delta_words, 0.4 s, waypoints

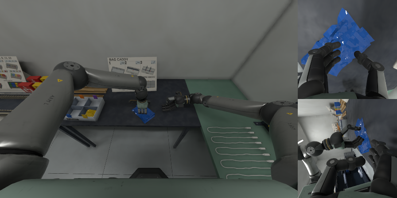R 102 556 450, -98 21 1, 21 98 -1, 21, tips 0 27 111, 23 66 147, 0 66 147, -23 65 147. L -43 647 459, 1 98 19, 8 -19 98, 35, tips 0 27 145, 23 -26 146, 0 -26 147, -23 -25 147. Base. Head 0 49. Camera 1430, 0 76 66, 100 0 0

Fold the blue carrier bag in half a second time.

R close 1t500500500i500500500m500500500r500500500 L right 3 down 1 near 15 cw 16 open 1t500499500i500500500m500499501r500497501
